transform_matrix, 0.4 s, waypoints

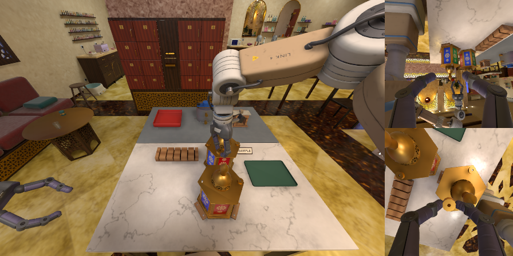R 414 -168 322, -2 -8 -100, -98 -21 4, 18, tips 0 -17 146, 0 17 146. L 303 328 320, 9 -82 -57, 99 11 0, 49, tips 0 33 146, 0 -32 147. Base. Camera 101 -10 702, 77 -12 -63, -15 -99 0
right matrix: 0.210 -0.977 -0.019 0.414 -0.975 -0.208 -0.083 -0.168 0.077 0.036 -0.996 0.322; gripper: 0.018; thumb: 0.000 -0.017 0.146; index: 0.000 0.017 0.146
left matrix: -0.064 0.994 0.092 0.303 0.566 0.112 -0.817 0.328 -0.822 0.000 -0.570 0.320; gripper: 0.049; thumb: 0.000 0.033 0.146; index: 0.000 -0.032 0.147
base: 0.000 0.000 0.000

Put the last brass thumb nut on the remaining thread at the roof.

right matrix: 0.636 -0.771 0.016 0.371 -0.768 -0.635 -0.084 -0.098 0.075 0.041 -0.996 0.275; gripper: 0.003; thumb: 0.000 -0.007 0.142; index: 0.000 0.002 0.141
left matrix: -0.064 0.994 0.092 0.303 0.567 0.112 -0.816 0.328 -0.821 0.000 -0.571 0.320; gripper: 0.050; index: 0.000 -0.033 0.146
